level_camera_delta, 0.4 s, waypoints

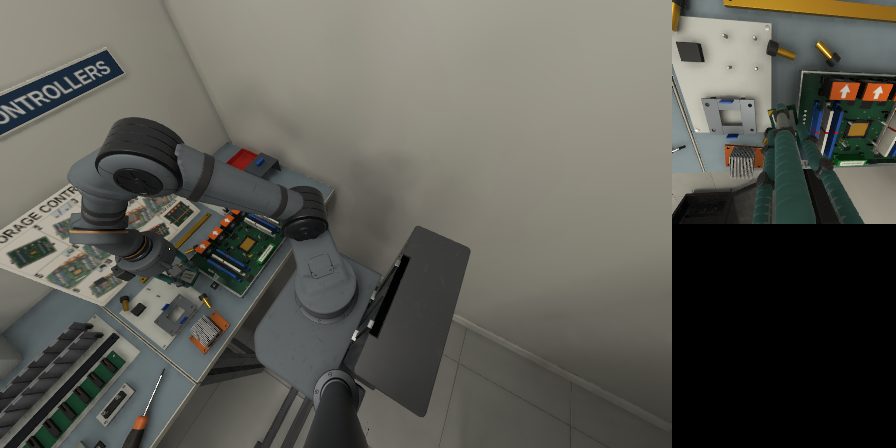R -463 677 214, -1 100 0, -28 0 96, 40. Base. Camera 751, 0 86 51, 100 0 0

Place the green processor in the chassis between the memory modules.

R562500565501432498493 B500500500
